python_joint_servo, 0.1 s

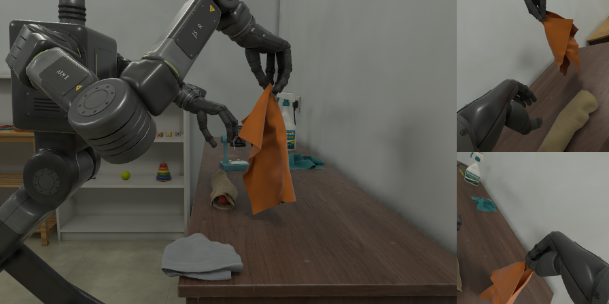R joints 61 47 -25 116 68 -85 16, 491 -200 1099, 22 13 -97, 82 51 26, 0, tips 15 42 124, 24 50 126, 4 49 126, -13 47 121, -28 49 109. L joints 70 35 -83 140 16 -86 77, 392 20 952, 33 -14 -93, -87 35 -36, 34, tips 15 -22 125, 21 -72 126, 4 -71 126, -13 -72 122, -27 -74 109. Torso joints 278. Base. Camera 374 -993 1108, 4 98 -18, 100 -3 1
right.servo_j([1.069, 0.827, -0.443, 2.031, 1.182, -1.485, 0.284])
right.gripper.move(0.000)
right.move_thumb(0.015, 0.042, 0.124)
right.move_index(0.024, 0.050, 0.126)
right.move_middle(0.004, 0.049, 0.126)
right.move_ring(-0.013, 0.047, 0.121)
right.move_little(-0.028, 0.049, 0.109)
left.servo_j([1.230, 0.612, -1.453, 2.435, 0.283, -1.510, 1.338])
left.gripper.move(0.034)
left.move_thumb(0.015, -0.022, 0.125)
left.move_index(0.021, -0.072, 0.126)
left.move_middle(0.004, -0.071, 0.126)
left.move_ring(-0.013, -0.072, 0.122)
left.move_little(-0.027, -0.074, 0.109)
torso.move(0.278)
base.move(0.000, 0.000, 0.000)

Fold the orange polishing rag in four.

right.servo_j([1.078, 0.792, -0.449, 1.986, 1.253, -1.463, 0.175])
right.move_thumb(0.017, 0.062, 0.116)
right.move_index(0.020, 0.037, 0.120)
right.move_middle(0.004, 0.043, 0.123)
right.move_ring(-0.013, 0.047, 0.122)
left.servo_j([1.239, 0.683, -1.428, 2.409, 0.335, -1.424, 1.300])
left.move_ring(-0.012, -0.071, 0.122)
